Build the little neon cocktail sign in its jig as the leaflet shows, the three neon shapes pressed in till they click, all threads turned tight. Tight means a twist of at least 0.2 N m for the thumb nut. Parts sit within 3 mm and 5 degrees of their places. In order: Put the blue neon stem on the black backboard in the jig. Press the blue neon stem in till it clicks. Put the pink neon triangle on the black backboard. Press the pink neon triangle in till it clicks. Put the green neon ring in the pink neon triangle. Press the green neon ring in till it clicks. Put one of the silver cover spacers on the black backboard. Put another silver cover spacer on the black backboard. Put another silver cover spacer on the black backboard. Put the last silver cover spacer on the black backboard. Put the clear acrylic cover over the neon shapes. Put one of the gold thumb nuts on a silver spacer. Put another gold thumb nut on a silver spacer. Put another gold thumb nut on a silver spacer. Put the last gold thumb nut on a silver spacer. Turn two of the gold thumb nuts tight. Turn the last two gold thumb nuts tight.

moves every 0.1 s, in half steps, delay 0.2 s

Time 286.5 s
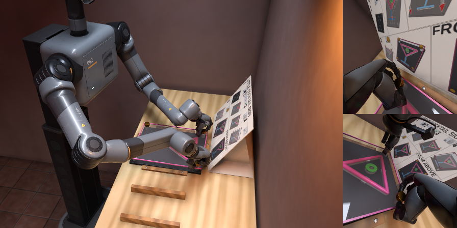C536 R528742486499600500582501557012t517527607i526568609m506544575r487540567e435669431 L539742543500600500436500423011t518472608i526433609m506456575r487460567e467702592

R500500498498606498500m500500497r500500497 L504500500498604500500t501488495i499513494e502460614
R500498496498612498500t502510496i499488495m500500497r500500497 L504500498498612500500m500500497r500500497
R500500496498614498500m500500497r500500497e511556588 L504500498498614500500t502487495i499512495m500500497r500500497
R498500496498614500500m500500497r500500497 L504500496498614500500i499511496m500500497r500500497
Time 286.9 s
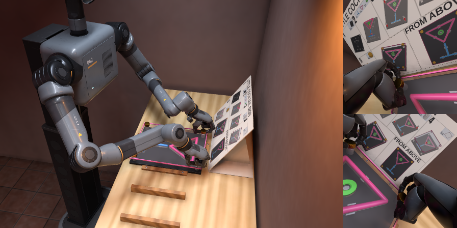C536 R528743487499600500599501490007t517531607i526564608m506544571r487540563e427685440 L540742543500600501402500483009t517472607i525437608m506456572r487460564e466697612

R498498496498612500500i499489495m500500497r500500497 L504500496496612500500t502488496i499510496m500500497r500500497e547406572
R498498498498606500500t501508497m500500497 L504500496496604502500t502489496m500500497r500500497
R498498498498598500500t501507497i499490496m500500497r500501498 L504502496498598502500t502490496i499509496m500500497
R498498498500572500500t501504498i500495498m500500499r500500499 L504500496498572500500t501495498i499504498m500500499
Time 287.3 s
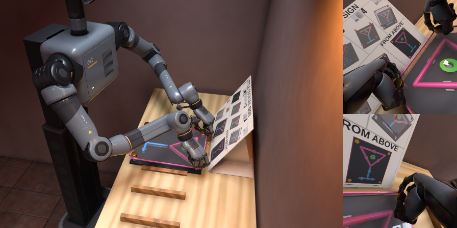C536 R528743487500600501559500419007t517530607i526564608m506544567r487540559e432694460 L541742543500600501421500561009t516472607i525437608m506456568r487460560e473680631

R496498498500536500500t500501500i500500499m500500502r500500501 L504500498498534500500t499500500i500500501m500500502r500500502
R496498500t500499500i500501500e508496504 Lt499501500i500499500r500500502
Rt500499500i500501500 Lt499502500i500499500
Rt500498500i500501500 Lt499502500i500498500
